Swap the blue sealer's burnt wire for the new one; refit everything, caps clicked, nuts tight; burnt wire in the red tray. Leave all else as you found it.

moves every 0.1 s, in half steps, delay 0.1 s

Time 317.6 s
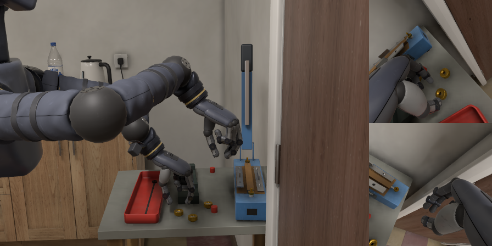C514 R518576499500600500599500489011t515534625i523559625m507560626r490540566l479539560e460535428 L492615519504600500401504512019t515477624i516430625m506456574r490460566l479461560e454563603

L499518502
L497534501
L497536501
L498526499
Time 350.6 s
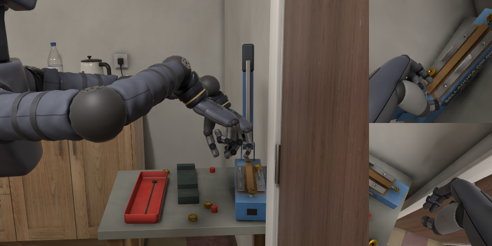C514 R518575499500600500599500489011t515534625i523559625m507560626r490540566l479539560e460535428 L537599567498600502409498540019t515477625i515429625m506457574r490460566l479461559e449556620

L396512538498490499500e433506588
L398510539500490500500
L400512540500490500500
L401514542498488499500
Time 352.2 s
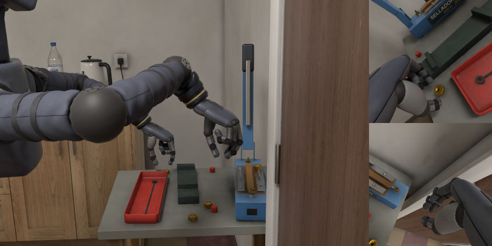C514 R518576499500600500599500489011t515534625i523559625m507560626r490540566l479539560e460535428 L478615598504600500401504512018t515477625i515429625m506457574r490460566l479461559e398558661

L502500501499514502500
L503500499499532502500
L504500500500550500500
L506500501500562500500
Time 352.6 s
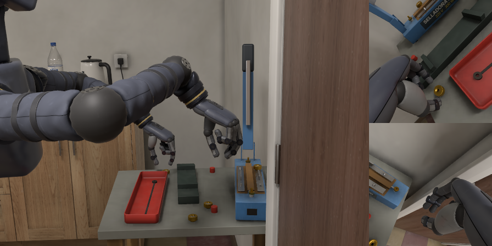C514 R518576499500600500599500489011t515534625i523559625m507560626r490540566l479539560e460535428 L478615598503600499404503528018t515477625i515429625m506457574r490460566l479461559e397557662

L506500501500566500500
L506500501500566500500
L506498501498554499500
L503498499498538499500
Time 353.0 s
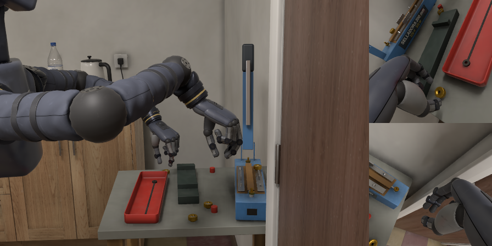C514 R518576499500600500599500489011t515534625i523559625m507560626r490540566l479539560e460535428 L480615598502600498428503570018t515477625i515429625m506457574r490460566l479461559e398556662

L501500498500520500500
hold
hold
hold
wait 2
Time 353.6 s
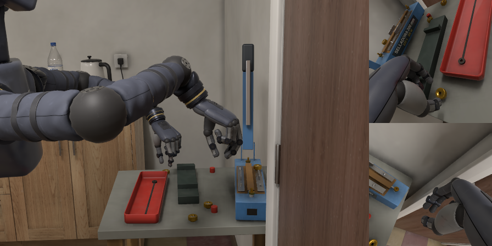C514 R518576499500600500599500489011t515534625i523559625m507560626r490540566l479539560e460535428 L480614598502600497438503578018t515477625i515429625m506457574r490460566l479461559e400556661

L500502500
hold
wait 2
L498518499
L498534499
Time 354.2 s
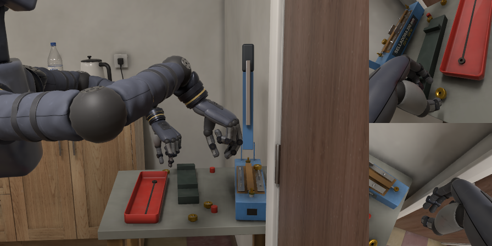C514 R518576499500600500599500489011t515534625i523559625m507560626r490540566l479539560e460535428 L480615598502600497438503578018t515477625i515429625m506457574r490460566l479461559e400556661

L498534499
L500526500
L500514500
L500504500
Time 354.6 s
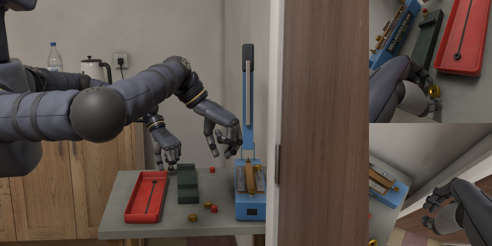C514 R518576499500600500599500489011t515534625i523559625m507560626r490540566l479539560e460535428 L480622597501600497438503578018t515477625i515429625m506457574r490460566l479461559e400559660

L500500500
hold
Lt500495500i500504500
Lt500494500i500505500
Li500505500
Lt500494500i500505500
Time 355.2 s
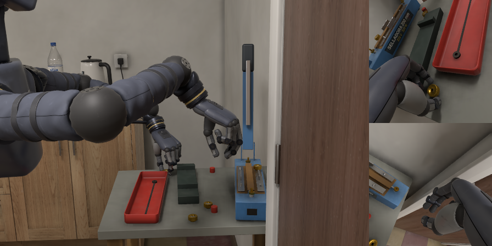C514 R518576499500600500599500489011t515534625i523559625m507560626r490540566l479539560e460535428 L480622598502600498438503578016t515475625i515431625m506457574r490460566l479461559e400559660

Lt500495500i500505500
Lt500499500i500503500
Lt501494498i501506498m500500499
Lt501489496i501511496m500500497r500500497l500500498
Lt501484495i502514495l501500497
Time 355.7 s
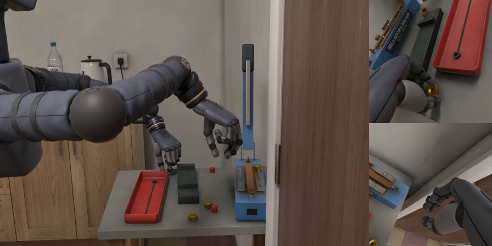C514 R518576499500600500599500489011t515534625i523559625m507560626r490540566l479539560e460535428 L480622597502600498438503578010t515471625i515435626m506457574r490460566l479461559e400559660

Lt501490497i501509498m500500497r500500497
Lt501494498i501505499m500500497r500500497l501499497
Lm500500497r500500497
L500496500m500500497l500500498
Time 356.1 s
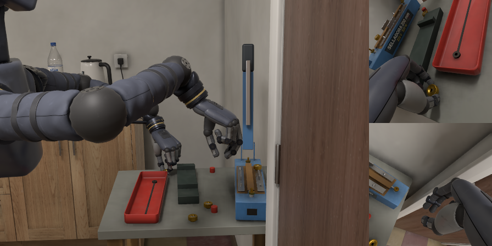C514 R518576499500600500599500489011t515534625i523559625m507560626r490540566l479539560e460535428 L480622598502600497438503578008t515469624i515436625m506456570r490460562l479461556e400559660

L500486500t500494499m500500497r500499498l500500498
L501472498
L506452496500498500500
L515442491500490500500m500499498r500499499l500499499e508476502
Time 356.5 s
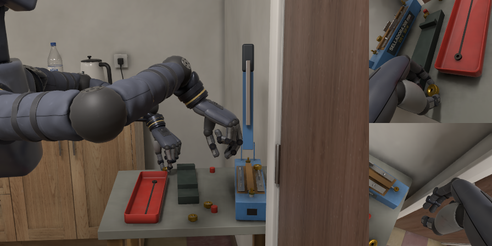C514 R518576499500600500599500489011t515534625i523559625m507560626r490540566l479539560e460535428 L480620597502600497438503578009t515470624i515436625m506456567r490460560l479460554e400558661

L543450474501466498500e535484490
L575464453501444498500
L593476442498434499500t501493498i501507498r500499499
L598482440499428497500t501492498i501508498l500500499
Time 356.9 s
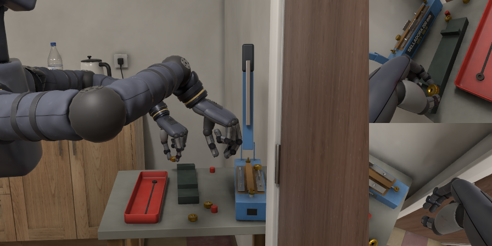C514 R518575499500600500599500489011t515534625i523559625m507560626r490540566l479539560e460535428 L489609592503600498421503561009t515470624i515436625m506455565r490459559l478459553e408555658

L598484440501428498500t501490497i501509497m500500499r500499498
L596484441502428496500t501489497i501511497m500500498l500499499
L596484441502428496500t501487496i501512496r499499498
L597486439501428498500t501486496i502513496l500499499e603500382
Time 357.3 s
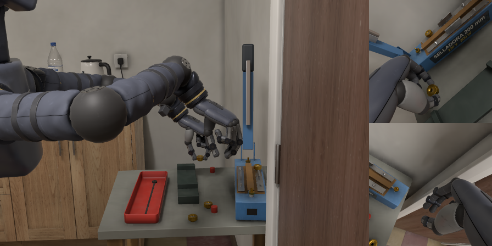C514 R518576499500600500599500489011t515534625i523559625m507560626r490540566l479539560e460535428 L508605581504600499402504519009t515469624i515436625m506455564r490458557l478459552e431559643

L596486441501430498500e593492371
L587488445502436496500e577490366
L567490456502448496500
L546494468501462498500
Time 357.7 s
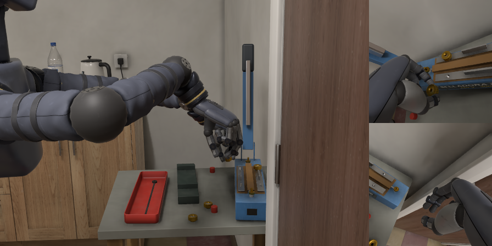C514 R519576499500600500599500489011t515534625i523559625m507560626r490540566l479539560e460535428 L532602567505600502408505461008t515469624i515436625m506455563r489457556l478458551e451558616

L524498487500480500500
Lt501489497i501511497
L499500502501500498500t501493498i501507498
L498500499501500498500t501495499i501505499r500500501
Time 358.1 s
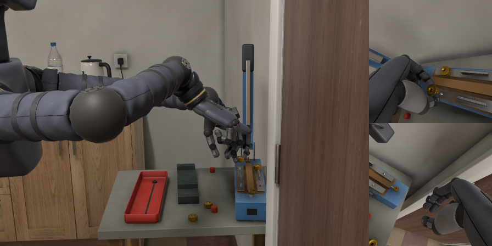C514 R518576499500600500599500489011t515534625i523559625m507560626r490540566l479539560e460535428 L538601563504600503416505445008t515469624i515436625m506455563r489457556l478458551e455557604

Lm500500501l501501501
Lm500500502
L502500496r500500501
L503500495
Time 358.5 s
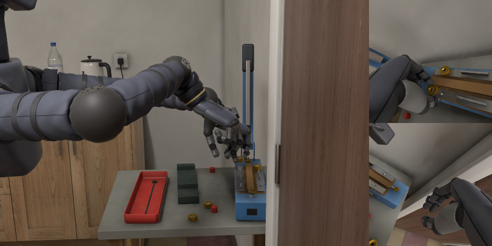C514 R518576499500600500599500489011t515534625i523559625m507560626r490540566l479539560e460535428 L538601563505600503417506445009t515470624i516436625m506455564r490457557l478459552e455557604

hold
hold
L498502499
L497506501
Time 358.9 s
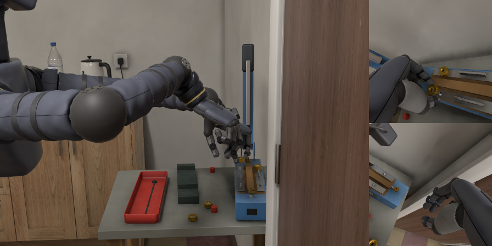C514 R518576499500600500599500489011t515534625i523559625m507560626r490540566l479539560e460535428 L538601562505600503416506445009t515470624i516436625m506455565r490457557l478459552e456557603

L499510502
L500512500
L500514500
L500514500
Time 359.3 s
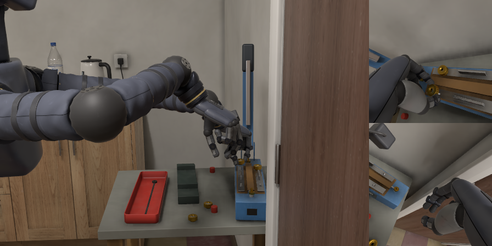C514 R518576499500600500599500489011t515534625i523559625m507560626r490540566l479539560e460535428 L538603562505600503417506445009t515470624i516436625m506455565r490457557l478459552e456558603

L500514500
L500512500
L500508500
Lt500494498i500507498l500500501
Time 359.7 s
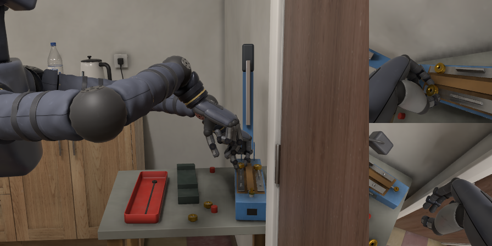C514 R518576499500600500599500489011t515534625i523559625m507560626r490540566l479539560e460535428 L538606562505600503416506445008t515469624i516436625m506455565r490457557l478459552e455559602

Lt501493498i501508498
Lt501492498i501510498m500500499r500500499l500500499
L497502501501506503500t501488497i502513496
L497504501501544503500t501483495i502518494
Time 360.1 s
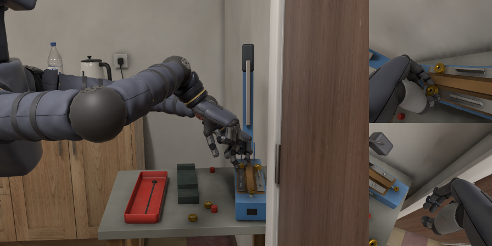C514 R518576499500600500599500489011t515534625i523559625m507560626r490540566l479539560e460535428 L538606562506600503416507446007t516468624i515436625m506455564r490457557l478459552e455560602

L495504502499582502500t501482494i503520493m500500499e474500580
L494504504497598501500r500499499
L496504505499598502500
L496502505500590500500t499483494l500499500e478490547
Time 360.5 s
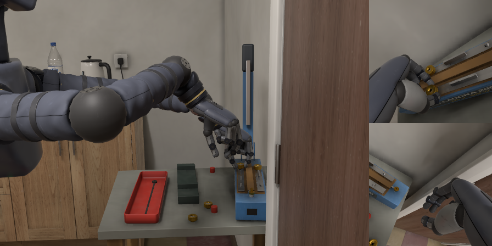C514 R518576499500600500599500489011t515534625i523559625m507560626r490540566l479539560e460535428 L538606562506600500400506502005t517467624i515437625m507455563r490457556l478459551e451560615

L496502505498578499500
L497498505498572499500
L499496506499572502500
L501494507500572500500
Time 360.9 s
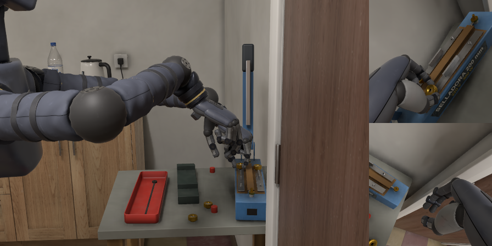C514 R518576499500600500599500489011t515534625i523559625m507560626r490540566l479539560e460535428 L537606562505600497418506557005t516466624i515437625m507456563r490457556l478458551e448559621

L502492505498566499500
L501492503498540499500
hold
hold
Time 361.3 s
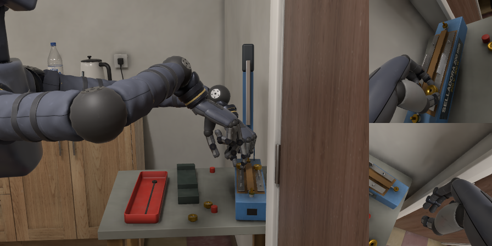C514 R519576499500600500599500489011t515534625i523559625m507560626r490540566l479539560e460535428 L537606563503600495445506584005t517467624i515437625m507456563r490457556l478458551e451561614

hold
L501496503t498488496i502514495
L501494503t500496499i501504499
L497478505499490497500t500501500i500499500
L494464508496478494500t500502500i500498500
L491472515494460489500t500504500i500497500
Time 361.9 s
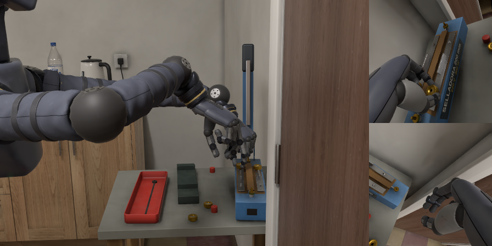C514 R518576499500600500599500489011t515534625i523559625m507560626r490540566l479539560e460535428 L537606563503600495444506583006t517468624i515436625m507456563r490457556l478458551e450561616

L484494517491442485500t499506500m500500503r500502503l501502502
L480502515490436484500t499505500i500497500m500500506r500501503l500501502e456532557
L481502513488434483500t499504500r500502506l500501504e462550535
L485500513488434483500t499502500m500500505r500501504l500501503e468546521
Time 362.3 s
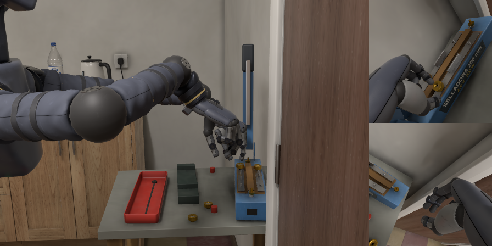C514 R518576499500600500599500489011t515534625i523559625m507560626r490540566l479539560e460535428 L534601566517598494418517554013t516473624i515433625m507456566r490458558l478459552e442563629

L488498512490444484500m500499503l502503504
L491498509492456488500m500500502r500500502l501502503
L495500506496476494500m500500502r500500502l501500504
Lm500500502r500500502
